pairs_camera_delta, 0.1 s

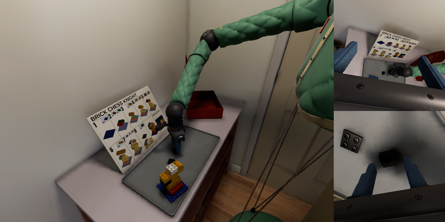R 47 184 832, 4 86 50, -35 -46 82, 49. L -234 -160 226, -30 22 93, 59 -72 36, 110. Camera 1437, -4 -87 -50

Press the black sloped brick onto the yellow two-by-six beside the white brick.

R: position x=-1 y=+15 z=+8 rotation rx=+0.0 ry=-0.1 rz=+0.1 | L: position x=+0 y=+0 z=+0 rotation rx=+0.0 ry=+0.0 rz=+0.1
